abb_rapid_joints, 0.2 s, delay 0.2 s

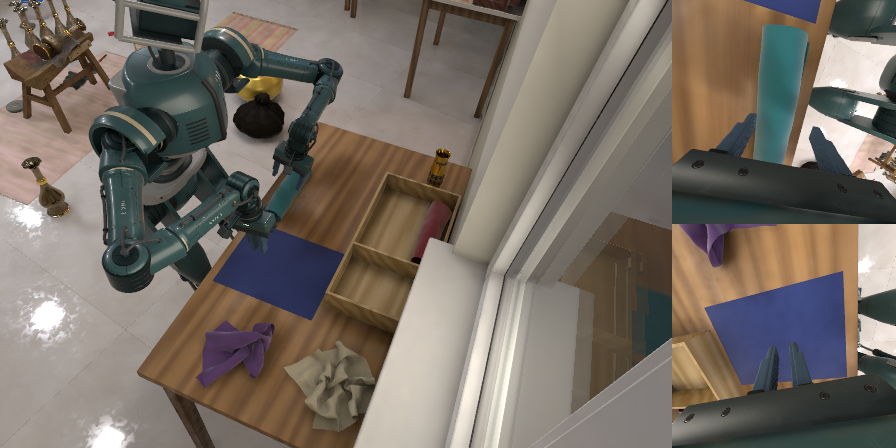R joints 79 55 -87 132 74 -88 -13, 356 -186 119, 14 0 -99, -99 0 -14, 16. L joints 70 39 -86 124 86 -93 172, 289 113 77, -24 1 -97, -97 6 24, 74. Torso joints 368. Base. Camera 772 -831 1102, -20 62 -76, 92 38 6
T_ROB_R: MoveAbsJ [79.4,55.3,-87.0,132.5,73.8,-88.3,-12.7], vmax, fine, tool0;
T_ROB_R: g_MoveTo 16.1;
T_ROB_L: MoveAbsJ [69.9,38.7,-85.8,123.7,86.0,-93.5,171.5], vmax, fine, tool0;
T_ROB_L: g_MoveTo 74.1;
Set_torso [368.1];
Set_base [0.0,0.0,0.0];

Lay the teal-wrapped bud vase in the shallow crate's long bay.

T_ROB_L: MoveAbsJ [67.4,38.5,-86.8,119.5,84.9,-91.9,170.1], vmax, fine, tool0;
Set_base [0.1,-0.1,0.0];
